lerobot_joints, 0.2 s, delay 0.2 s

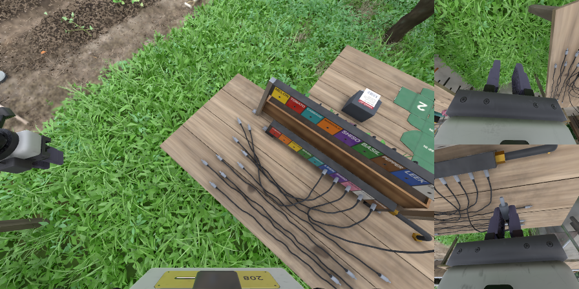R joints 107 129 -104 110 80 -92 22, 138 -671 241, 0 1 -100, -63 -77 0, 12. L joints 106 94 -99 128 93 -96 55, 330 450 333, 0 0 -100, 34 -94 0, 25. Torso joints 417. Base. Head 0 69. Camera 216 0 740, 36 0 -93, 0 -100 0
{"right_j1.pos": 106.6, "right_j2.pos": 129.2, "right_j3.pos": -104.4, "right_j4.pos": 110.4, "right_j5.pos": 80.1, "right_j6.pos": -92.4, "right_j7.pos": 21.6, "right_grip.pos": 13, "left_j1.pos": 106.1, "left_j2.pos": 93.9, "left_j3.pos": -99.4, "left_j4.pos": 128.5, "left_j5.pos": 93.4, "left_j6.pos": -95.8, "left_j7.pos": 54.8, "left_grip.pos": 27, "t1.pos": 416.9, "forward.pos": 0.0, "left.pos": 0.0, "turn_left.pos": 0.0, "pan.pos": 0.0, "tilt.pos": 68.8}

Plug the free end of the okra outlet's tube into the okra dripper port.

{"right_j1.pos": 108.4, "right_j2.pos": 122.8, "right_j3.pos": -109.6, "right_j4.pos": 99.5, "right_j5.pos": 79.5, "right_j6.pos": -87.7, "right_j7.pos": 19.9, "right_grip.pos": 0, "left_j1.pos": 106.1, "left_j2.pos": 93.9, "left_j3.pos": -99.4, "left_j4.pos": 128.5, "left_j5.pos": 93.5, "left_j6.pos": -95.9, "left_j7.pos": 54.8, "left_grip.pos": 27, "t1.pos": 416.4, "forward.pos": 0.1, "left.pos": -0.1, "turn_left.pos": 0.0, "pan.pos": 0.0, "tilt.pos": 68.7}
